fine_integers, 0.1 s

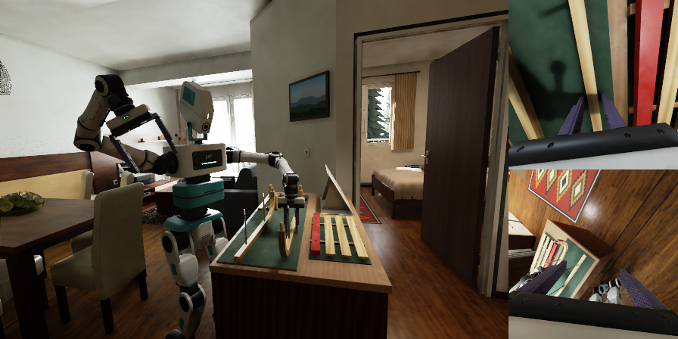R 408 -435 445, 27 32 -91, -60 -68 -41, 128. L 564 148 32, 6 -13 -99, 91 41 0, 40. Base. Camera 1139 -813 504, -63 76 -14, 77 63 -5
40799,-43485,44528,-25558,9616,-1943,12800,56384,14806,3164,16441,25319,-1205,3974,0,0,0

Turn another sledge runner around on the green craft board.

40822,-43458,44540,-25558,9618,-1943,12800,56048,14653,5364,16451,25319,-1074,3974,-1,-1,1
